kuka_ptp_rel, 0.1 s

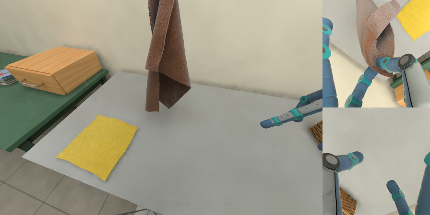R joints 45 52 -54 120 66 -96 57, 365 -226 294, 0 0 -100, 98 21 0, 51, tips 0 -32 123, 93 0 111, 0 32 123, -93 0 111. L joints 96 39 -65 71 97 -103 54, 528 142 557, 0 0 -100, -100 0 0, 0, tips 0 9 120, 76 0 122, 0 -5 118, -76 0 122. Torso joints 675. Base. Head 17 46. Camera 154 24 491, 67 21 -72, 29 -96 0

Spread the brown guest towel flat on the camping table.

R: PTP_REL {A1 0.11, A2 -0.06, A3 0.02, A4 -0.02, A5 0.08, A6 -0.10, A7 0.05}
R: GRIP(50.4)
L: PTP_REL {A1 1.17, A2 -1.26, A3 -0.48, A4 -0.23, A5 0.97, A6 0.34, A7 2.17}
L: GRIP(0.0)
